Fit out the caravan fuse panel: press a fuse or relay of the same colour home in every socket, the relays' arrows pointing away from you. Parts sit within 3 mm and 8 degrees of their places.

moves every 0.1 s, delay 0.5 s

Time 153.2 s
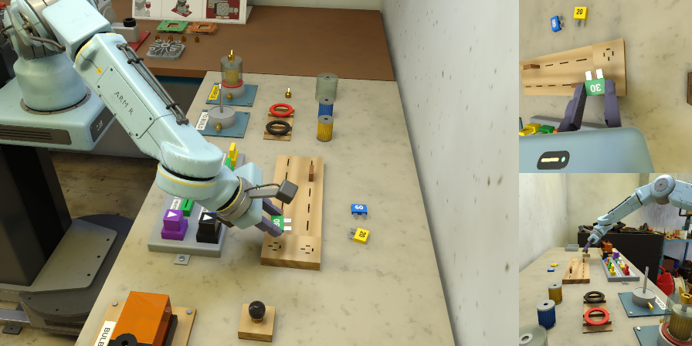C537 R507637390563576516492527404027e422558431

R489498506511515501500
R489499507511515501500
R490500506511515501500
R491500506511515501500
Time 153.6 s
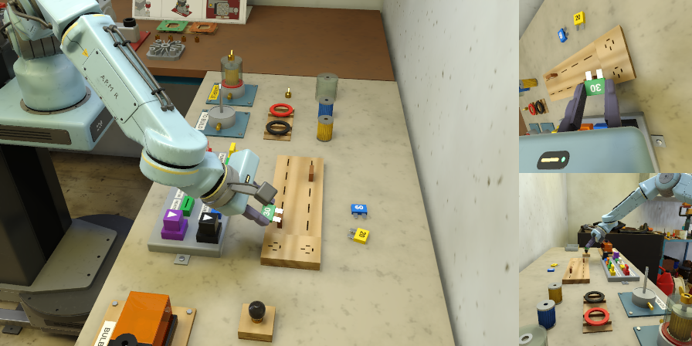C537 R503634393565575514470542414027e419551433

R490501507512515501500
R490501507512515500500
R490501507511515500500
R490501507511515500500e490493500
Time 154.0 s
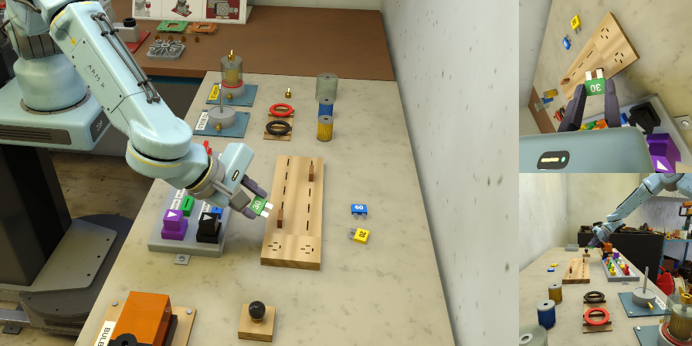C537 R498633395566574511451554432027e416546435

R491500507512514500500
R491500507512515500500
R491500508512515500500
R491500508512515499500
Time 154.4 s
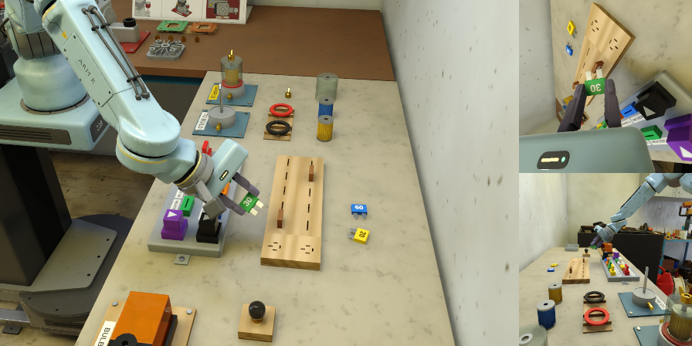C537 R494633398568573509437564455027e413542436

R491500506511514499500
R491501507512514499500
R492500508512514499500
R492500507512514499500
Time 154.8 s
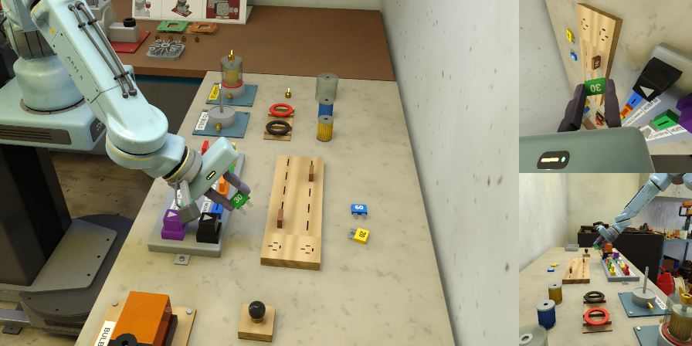C537 R490633401569572506429569482027e409539437

R491499507512515499500
R491500507512515499500
R492500508512514499500
R492500507513514499500
